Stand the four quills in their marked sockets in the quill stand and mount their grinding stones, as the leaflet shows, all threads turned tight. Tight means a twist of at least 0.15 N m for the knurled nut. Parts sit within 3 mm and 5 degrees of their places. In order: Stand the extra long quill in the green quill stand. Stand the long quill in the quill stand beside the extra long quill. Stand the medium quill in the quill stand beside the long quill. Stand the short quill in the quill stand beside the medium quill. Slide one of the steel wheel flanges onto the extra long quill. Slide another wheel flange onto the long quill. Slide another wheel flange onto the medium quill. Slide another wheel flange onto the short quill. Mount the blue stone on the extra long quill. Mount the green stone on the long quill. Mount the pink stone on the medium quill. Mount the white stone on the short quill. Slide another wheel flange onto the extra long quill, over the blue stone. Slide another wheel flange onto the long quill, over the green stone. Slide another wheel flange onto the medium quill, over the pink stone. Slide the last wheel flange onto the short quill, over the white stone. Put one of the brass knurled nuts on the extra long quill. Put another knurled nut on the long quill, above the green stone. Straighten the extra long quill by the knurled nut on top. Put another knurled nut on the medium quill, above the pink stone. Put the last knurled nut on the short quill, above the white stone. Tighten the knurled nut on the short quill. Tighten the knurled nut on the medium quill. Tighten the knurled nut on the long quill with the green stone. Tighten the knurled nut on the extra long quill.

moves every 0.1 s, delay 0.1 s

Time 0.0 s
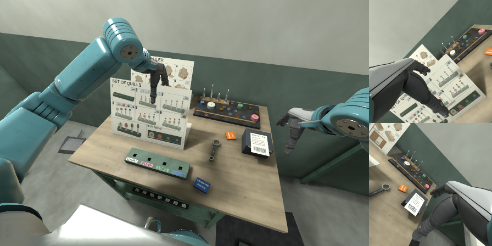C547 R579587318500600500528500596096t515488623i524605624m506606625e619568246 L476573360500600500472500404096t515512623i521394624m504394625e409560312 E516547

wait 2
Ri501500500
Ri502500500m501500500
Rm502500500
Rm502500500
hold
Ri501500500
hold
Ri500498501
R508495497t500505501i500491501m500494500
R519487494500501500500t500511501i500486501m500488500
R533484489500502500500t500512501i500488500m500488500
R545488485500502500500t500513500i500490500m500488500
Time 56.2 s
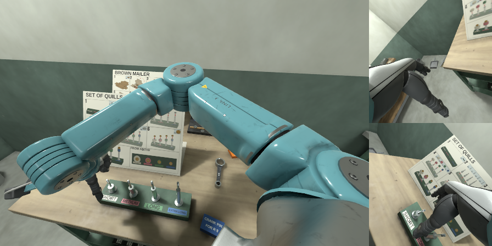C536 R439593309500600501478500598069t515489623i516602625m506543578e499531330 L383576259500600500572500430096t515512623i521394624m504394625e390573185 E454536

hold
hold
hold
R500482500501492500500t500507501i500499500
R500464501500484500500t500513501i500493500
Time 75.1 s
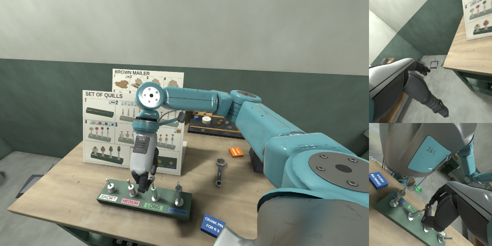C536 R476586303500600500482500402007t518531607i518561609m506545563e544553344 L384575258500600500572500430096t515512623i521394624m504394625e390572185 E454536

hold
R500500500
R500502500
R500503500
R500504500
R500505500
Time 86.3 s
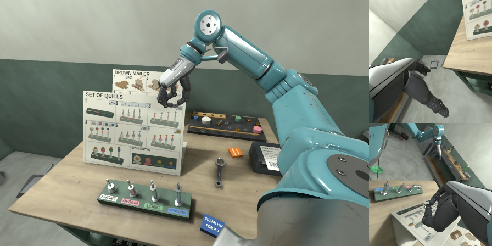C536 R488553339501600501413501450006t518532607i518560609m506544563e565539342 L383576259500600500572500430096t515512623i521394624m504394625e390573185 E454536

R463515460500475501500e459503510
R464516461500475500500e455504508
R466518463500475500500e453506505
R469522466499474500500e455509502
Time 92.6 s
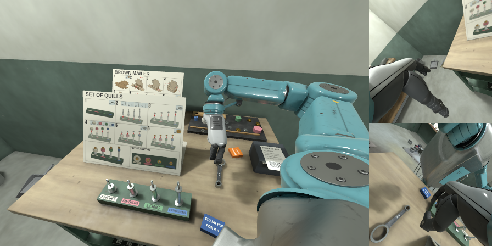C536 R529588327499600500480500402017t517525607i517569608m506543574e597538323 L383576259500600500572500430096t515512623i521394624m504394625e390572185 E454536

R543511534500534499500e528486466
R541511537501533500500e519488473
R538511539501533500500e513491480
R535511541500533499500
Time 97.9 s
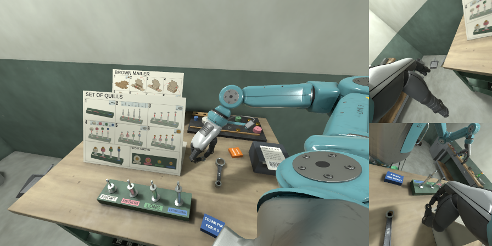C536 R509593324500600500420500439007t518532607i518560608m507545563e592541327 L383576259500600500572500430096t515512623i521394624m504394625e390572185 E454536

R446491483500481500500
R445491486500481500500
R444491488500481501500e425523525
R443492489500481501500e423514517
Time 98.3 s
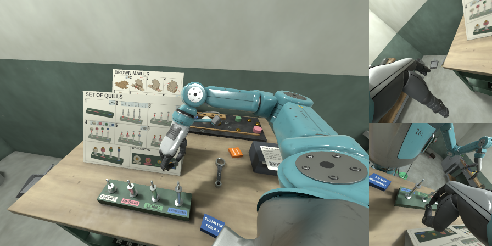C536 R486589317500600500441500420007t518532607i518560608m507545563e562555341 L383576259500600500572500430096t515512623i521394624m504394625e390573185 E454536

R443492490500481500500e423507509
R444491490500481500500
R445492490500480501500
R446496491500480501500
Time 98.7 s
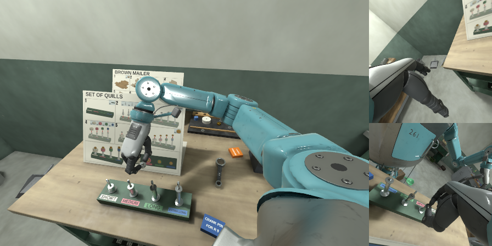C536 R462585313500600500466500406007t518532607i518560608m507545563e530556342 L383576259500600500572500430096t515512623i521394624m504394625e390572185 E454536

R449500492501481501500
R457510493501481501500
R467520494501482501500
R482526497501485501500
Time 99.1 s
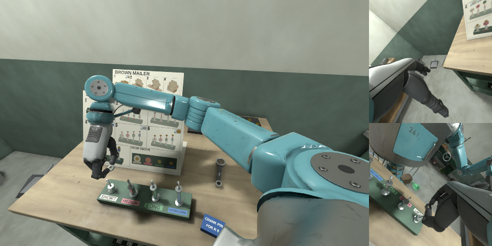C536 R442587310500600499494499400007t518532607i518560608m507545563e505555334 L383576259500600500572500430096t515512623i521394624m504394625e390572185 E454536

R494526499500489501500
R499517500500494500500
hold
hold
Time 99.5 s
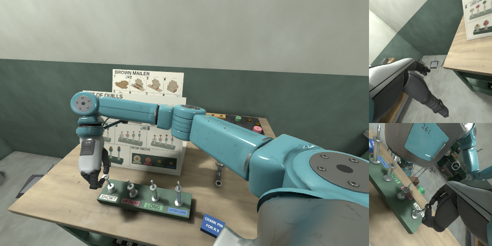C536 R438595309500600499508499400007t518532607i518560608m507545563e502558331 L383576259500600500572500430096t515512623i521394624m504394625e390572185 E454536

hold
hold
R500501501499500500500
R500503501497500500500
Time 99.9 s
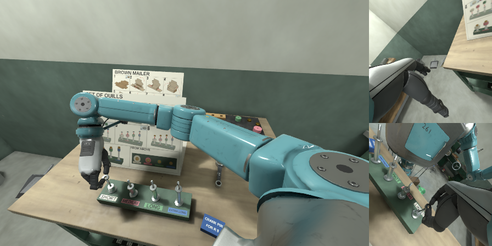C536 R438596309500600500508500400007t518532607i518560608m507545563e502558331 L383576259500600500572500430096t515512623i521394624m504394625e390572185 E454536

R500505500
R500506500
R500506500
R500506500
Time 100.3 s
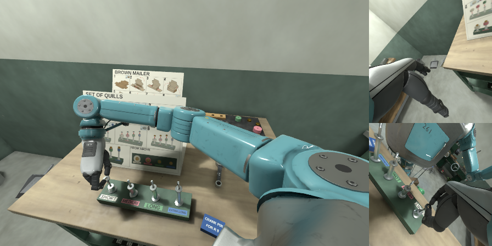C536 R438598309500600497508497400007t518532607i518560608m507545563e502559330 L383576259500600500572500430096t515512623i521394624m504394625e390572185 E454536

R500506500
R500506500
R500506500
R500505500
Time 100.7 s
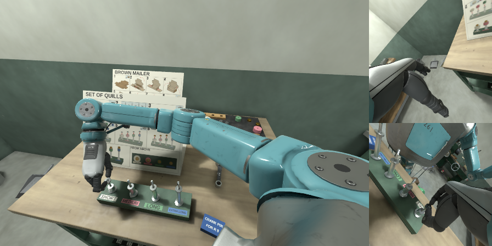C536 R439600309500600497508497400007t518532607i518560608m507545563e502560330 L383576259500600500572500430096t515512623i521394624m504394625e390572185 E454536

R500505500
R500506500
R500506500e500499501
R500506500t500504498i501493496
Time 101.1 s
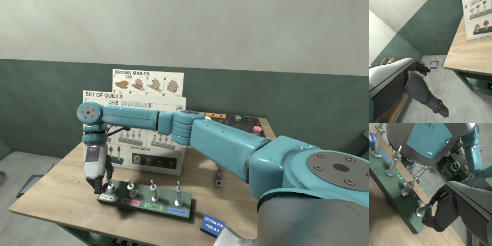C536 R439603309500600497508497400007t518532607i518560608m507545563e502561330 L383576259500600500572500430096t515512623i521394624m504394625e390572185 E454536

R500505501
R500506500
R500506500
R500506500
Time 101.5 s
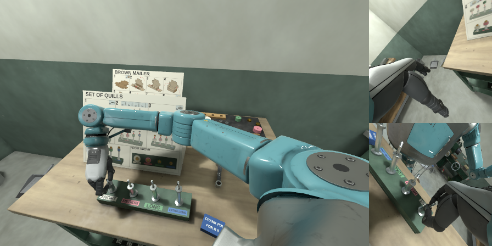C536 R439605309500600497508497400007t518531607i518560608m507545563e502561330 L383576259500600500572500430096t515512623i521394624m504394625e390572185 E454536

R500505500
R500504500
hold
hold
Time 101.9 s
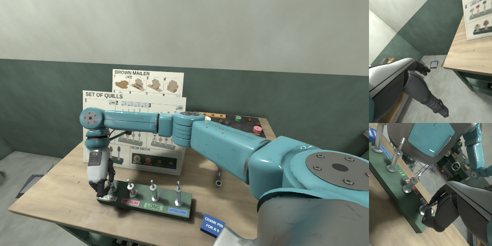C536 R438607309500600497508497400007t518531607i518560608m507545563e502562329 L383576259500600500572500430096t515512623i521394624m504394625e390572185 E454536

R500499500i501495497
R500498500t500501499i500498499
R500496500t500499500i500501500
R500494500
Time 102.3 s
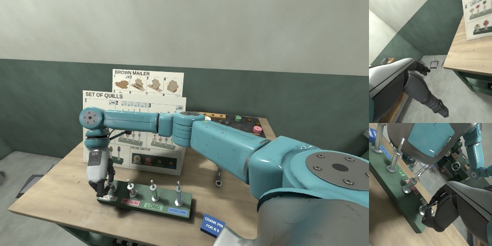C536 R439606309500600497508497400007t518531607i518560608m507545563e502562330 L383576259500600500572500430096t515512623i521394624m504394625e390572185 E454536

R500488500t500497500i500502500
R500482500t500495500i499507500m500499504
R500479500t500494500i499508500m500499506
R500480500m500500506
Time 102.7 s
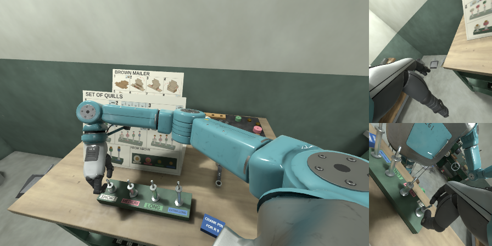C536 R438599309500600497508497400015t518526607i517566608m507544566e502559330 L383576259500600500572500430096t515512623i521394624m504394625e390572185 E454536

R500487500m500500506
Rt500500499m500499505
Rm500499504
hold
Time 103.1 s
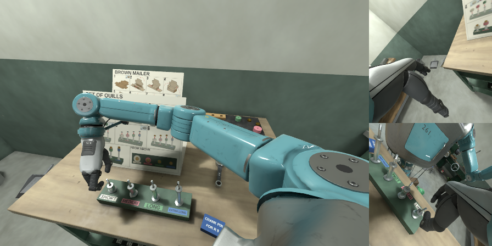C536 R439596309500600497508497400017t518524606i517569608m507544573e502558331 L383576259500600500572500430096t515512623i521394624m504394625e390572185 E454536

hold
Rt500498504i500504506m499500505
Rt500489514i500515515m499501521
Rt501476517i502528516m498522542
Rt501470512i503527509m500555544
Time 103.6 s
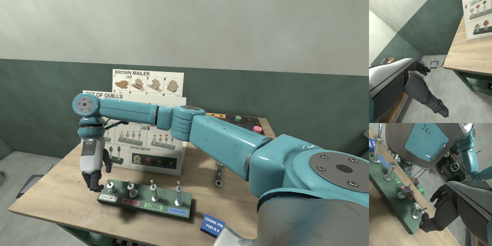C536 R439596309500600497508497400039t518513620i517586624m505546598e502558331 L383576259500600500572500430096t515512623i521394624m504394625e390572185 E454536

Rt500475503i506518501m501553527
Rt497487499i506508499m502539508
Rt497494499i504504499m501518500
hold
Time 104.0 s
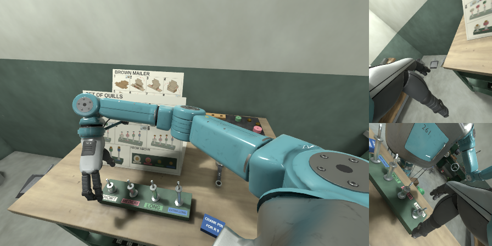C536 R439596309500600497508497400096t516489623i524606624m506603626e502558331 L383576259500600500572500430096t515512623i521394624m504394625e390572185 E454536

hold
R500482500500510500500t499507502i500497501m500498500
R500464500500520500500t500513501i500492501m500491499
R502451503500526500500t500515501i500489501m500489500e521480516
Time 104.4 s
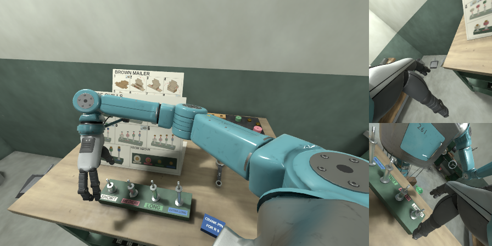C536 R438589309500600497494497400093t515494625i524602625m506602625e505556333 L383576259500600500572500430096t515512623i521394624m504394625e390572185 E454536

R505447506500528500500t500511500i500488500m500488500e523476517
R508446511500528500500t500510500i500489500m500487501e526475516
R512447516499528500500t500512500i500489500m500488500
R516450522499528500500t500513500i500489500m500488500
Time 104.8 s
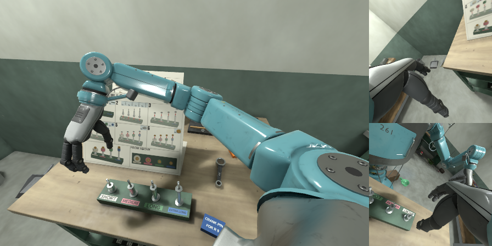C536 R442566314499600498454498411062t515509625i524587626m506586626e515545340 L383576259500600500572500430096t515512623i521394624m504394625e390572185 E454536

R520455527500527500500t500511500i500489500m500488500
R523461532500526499500t500503500m500493500
R525464536500525499500t500502499i500498499m500498499
R528469539500525500500t500499500i500498500m500498500
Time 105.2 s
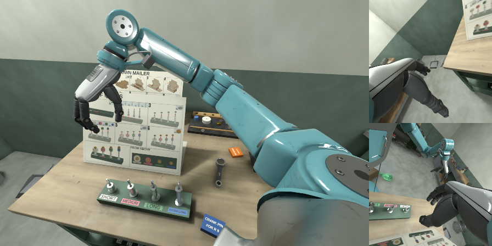C536 R451548327499600499424498436043t515518624i524576625m506576625e529537343 L383575259500600500572500430096t515512623i521394624m504394625e390572185 E454536

R529473540500525500500i500499500m500499500e536485503
R530477542500523500500t500503500i500497500m500497500
R531480543500522500500t500502500i500498500
R532486545500522499500t500502500i500499500
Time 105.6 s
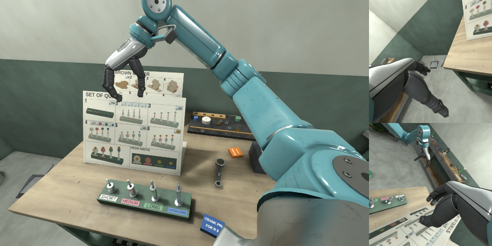C536 R464538345498600499406497466039t515520624i524574625m506574625e542533345 L383576259500600500572500430096t515512623i521394624m504394625e390573185 E454536

R532489546501521499500t500506499i500497500m500497499
R533493546501520500500t500501500i500499500m500499500
R533498545500519500500t500505500i500498500m500498500
R533503546500518499500t500499500i500500501m500501500
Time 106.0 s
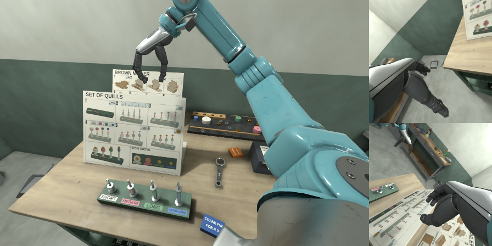C536 R476535362498600500400498492035t515522624i524572625m506572625e550532344 L383576259500600500572500430096t515512623i521394624m504394625e390573185 E454536

R532508546501517499500i500500501m500501500e519500497
R532512545501516499500i500500499e518500497
R532515544500515500500i500500499
R531520543500514500500t500499500
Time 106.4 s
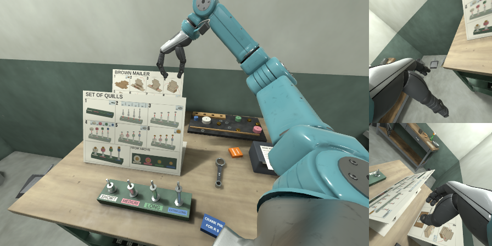C536 R492540384498600500402499519036t515522624i524572625m506573625e559532343 L383576259500600500572500430096t515512623i521394624m504394625e390572185 E454536

R530524542501514499500
R528527540501513499500
R526530538501512500500
R524534535501510500500
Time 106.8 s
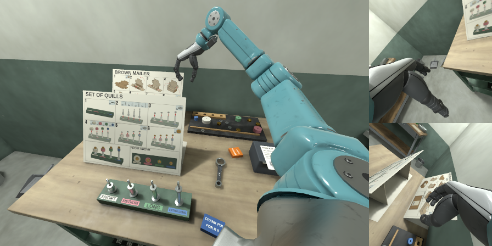C536 R504551401499600500407499538036t515521624i524572625m506573625e562536342 L383576259500600500572500430096t515512623i521394624m504394625e390572185 E454536

R522537531500510499500
R520540527500509499500
R517542523501509500500
R514544519501508500500
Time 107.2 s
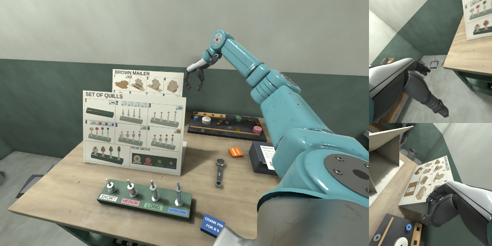C536 R512568413499600500413500550036t515521624i524572625m506573625e564541342 L383576259500600500572500430096t515512623i521394624m504394625e390572185 E454536

R510546515500508500500e506511498
R507547511500507500500e506513497
R505547507500506500500e505516497
R503547504500506500500e505515497
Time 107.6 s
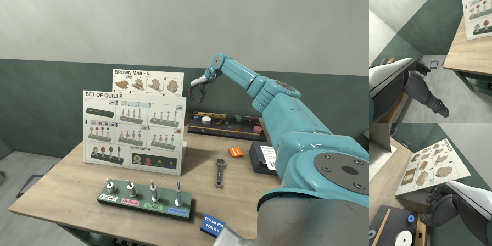C536 R516588418500600500419500559036t515521624i524572625m506573625e566547341 L383576259500600500572500430096t515512623i521394624m504394625e390572185 E454536

R502546502500506500500
R500541501501505500500
R500533500501504500500
R500519500500502500500
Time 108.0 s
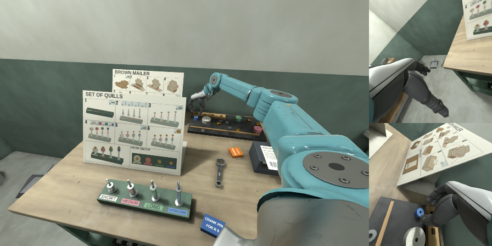C536 R516605419500600500424500565036t515521624i524572625m506573625e567552340 L383576259500600500572500430096t515512623i521394624m504394625e390572185 E454536

hold
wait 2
R500500500
R500501500t500502500i500498500m500498500
R500509499t500504500i500496500m500496500
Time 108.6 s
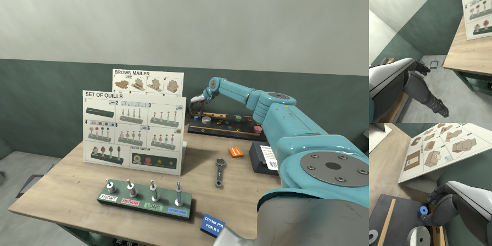C536 R516607419500600500424500565036t515521624i524572625m506573625e567553340 L383576259500600500572500430096t515512623i521394624m504394625e390572185 E454536

R500515499t500504500
R500513500t500504500i500496500m500496500
R500507500t500503500i500496500m500496500
Rt500503500i500496500m500496500
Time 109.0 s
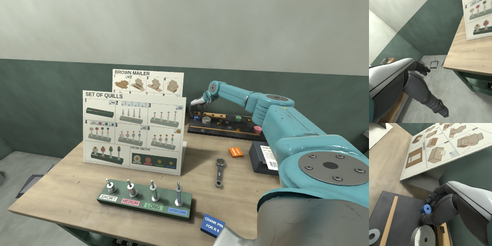C536 R516612418500600500424500565027t515526624i524567625m506568625e566555340 L383576259500600500572500430096t515512623i521394624m504394625e390572185 E454536

Rt500503500i500496500m500496500
Rt500503500i500496500m500496500
Rt500504500i500496500m500496500
Rt499500500i500501500m501500500
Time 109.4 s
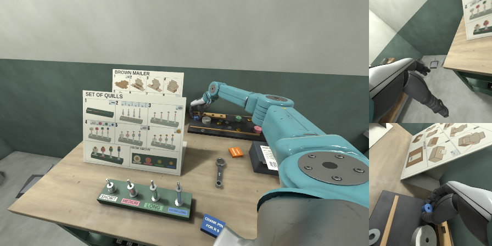C536 R516612418500600500424500565020t516528624i524563625m506563625e566555340 L383576259500600500572500430096t515512623i521394624m504394625e390572185 E454536

Rt500506498i499498499m500498499
Rt501512497i499495499m500496498
R500498500t501515496i499493498m500493497
R500487500500498500500m500493497
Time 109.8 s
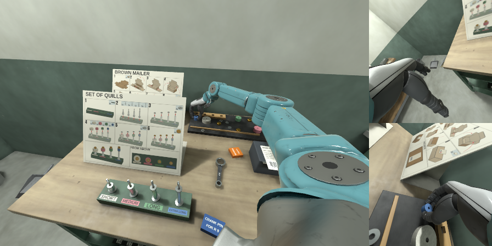C536 R516612418500600500424500565018t516531624i524563625m506563625e566555340 L383576259500600500572500430096t515512623i521394624m504394625e390572185 E454536

R500474500500495500500t501514496i499492497m500492497
R500463500500492500500
R500458500500490500500
R500456499500489500500i499493498
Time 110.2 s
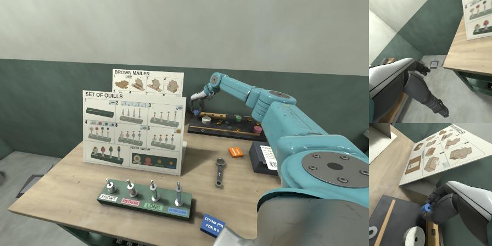C536 R516598418500600500418500557017t515530624i524562625m507563625e565550341 L383576259500600500572500430096t515512623i521394624m504394625e390572185 E454536

R499456497500489500500
R499456495500488500500
R499456493500487500500
R500457490500487499500
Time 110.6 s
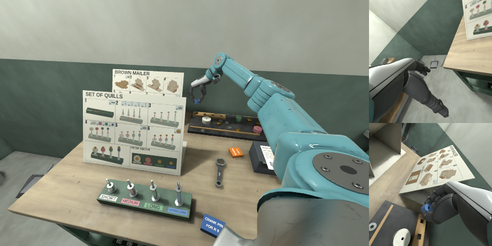C536 R516579416499600500409499541017t515530624i524562625m507563625e561544343 L383576259500600500572500430096t515512623i521394624m504394625e390572185 E454536

R499458487500487499500
R499459483500486500500e496479500
R499461480499485500500
R500464476499485500500
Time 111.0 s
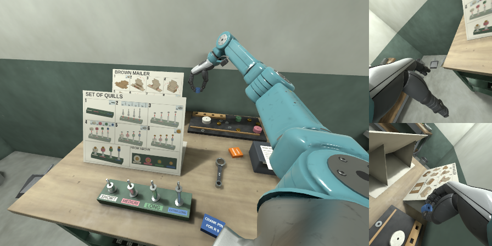C536 R516561409500600500402500521017t515530624i524562625m507563625e559535343 L383576259500600500572500430096t515512623i521394624m504394625e390572185 E454536

R499468472500484500500
R499472468500484500500t502515495i498493498
R498475464499483500500
R498480461499482500500
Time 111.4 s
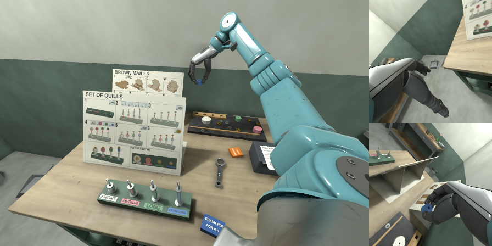C536 R515549396500600501400500498017t516531624i524562625m507563625e562533342 L383576259500600500572500430096t515512623i521394624m504394625e390572185 E454536

R497484459499480500500
R496489457499479500500
R494493457499479500500
R493498456499478500500
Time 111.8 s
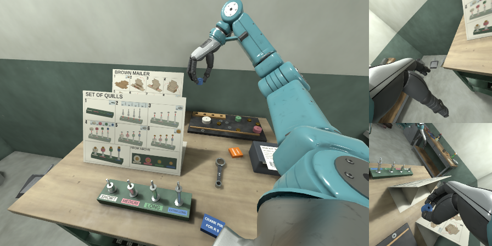C536 R514544381500600501404500472017t516531624i524562625m507563625e566534341 L383576259500600500572500430096t515512623i521394624m504394625e390572185 E454536

R492501456499477500500
R492505456499476500500e506503499
R491507457499475500500e504503499
R490510457499474500500e501504500
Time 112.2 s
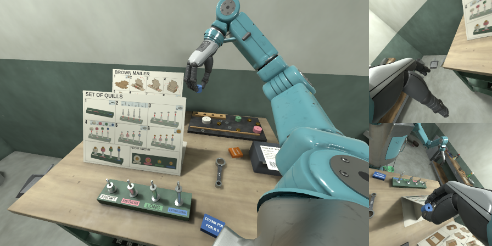C536 R511545360500600501422501437017t516531624i524562625m507563625e570536340 L383576259500600500572500430096t515512623i521394624m504394625e390572185 E454536

R490512458499474500500e497505502
R490513458498473500500e495506502
R489515459498472500500e492506503
R489516459499471500500e489504504
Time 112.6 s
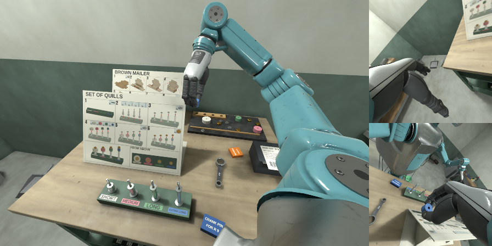C536 R507550342500600501453501412017t516531624i524562625m507563625e569539341 L383576259500600500572500430096t515512623i521394624m504394625e390572185 E454536

R489518460499470500500
R489518461499469500500
R489518460499469500500
R489517460499469500500t502514496m499492497
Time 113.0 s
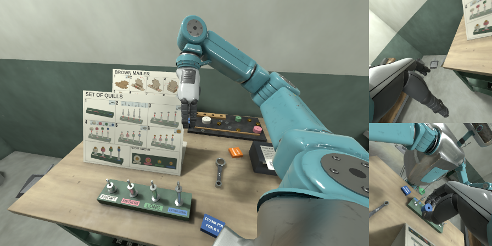C536 R502557325500600501496501400017t516531624i524562625m507563625e561542343 L383576259500600500572500430096t515512623i521394624m504394625e390572185 E454536

R489517460499468500500
R489518461499468500500
R490519462499467500500e463504503
R491522465500467500500e465495501
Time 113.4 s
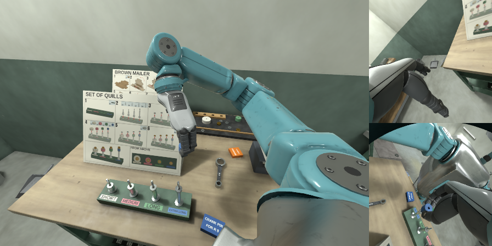C536 R498565309500600500543500410017t517531624i524562625m506562625e545545345 L383576259500600500572500430096t515512623i521394624m504394625e390572185 E454536

R492525469500468500500e468491500
R495527480499474500500e476494499
R498525492499481500500e486498499
R500515498500490500500e494500499
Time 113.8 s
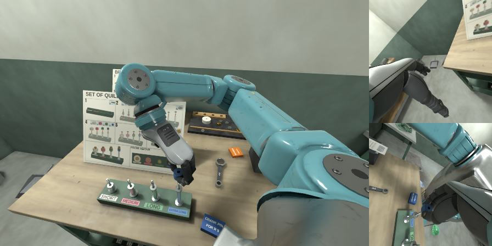C536 R496575300500600500572500431017t517531624i524562625m506562625e536542345 L383576259500600500572500430096t515512623i521394624m504394625e390572185 E454536

R500505499
hold
hold
R500500501
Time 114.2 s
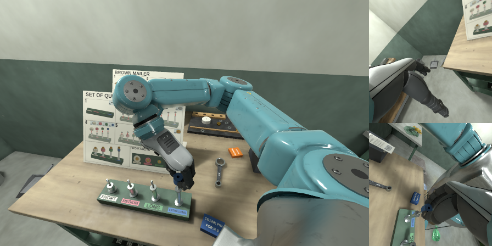C536 R495578300500600500576500435017t517531624i524562625m506562625e534543344 L383576259500600500572500430096t515512623i521394624m504394625e390573185 E454536

R499501501500500499500
R499502501500500498500e498495500
R499502501e499492500
Re501493500
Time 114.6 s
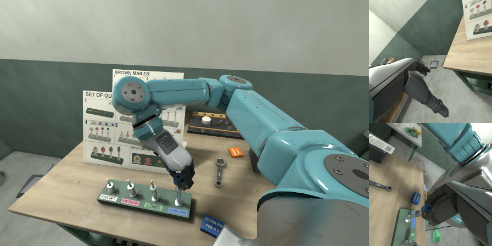C536 R495578300502600500576498435017t517531624i524562625m506562625e534541344 L383576259500600500572500430096t515512623i521394624m504394625e390572185 E454536

R500503500
R500505500
R500506500t500514496m500493498
R500506500
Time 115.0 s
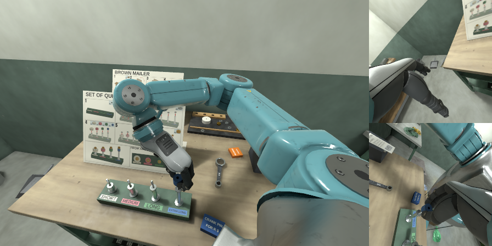C536 R495580300502600500576498435017t516531624i524562625m506562625e534541344 L383576259500600500572500430096t515512623i521394624m504394625e390572185 E454536

R500506500
R500506500
R500506500
R500505500
